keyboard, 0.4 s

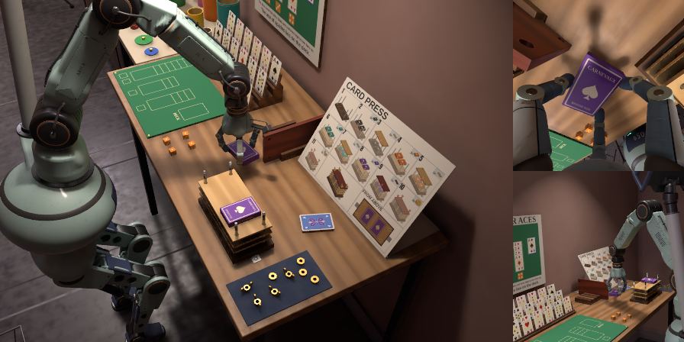R -53 1001 1086, 0 100 0, -80 0 -60, 69, tips 0 -48 147, 34 22 146, -33 21 146. Base. Camera 1079, 0 71 71, 100 0 0

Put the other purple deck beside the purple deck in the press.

> d3 r66 s46 q30 x15 index 2 -1 0 middle -1 -1 0
